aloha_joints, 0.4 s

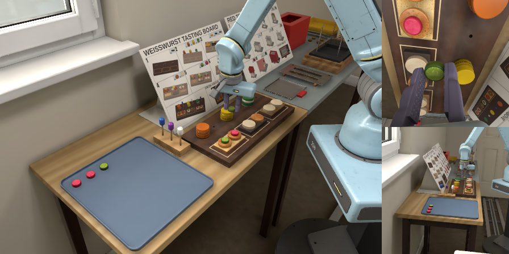R joints 10 31 -17 124 11 31 64, 439 -160 122, 0 0 -100, 92 -39 0, 24. Torso joints 504. Camera 586 703 647, -3 -82 -57, -100 3 0
[0.171, 0.537, -0.290, 2.172, 0.196, 0.545, 1.112, 0.34, 0.504]

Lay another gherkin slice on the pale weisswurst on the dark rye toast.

[0.358, 0.578, -0.179, 2.343, 0.337, 0.288, 0.997, 0.33, 0.504]
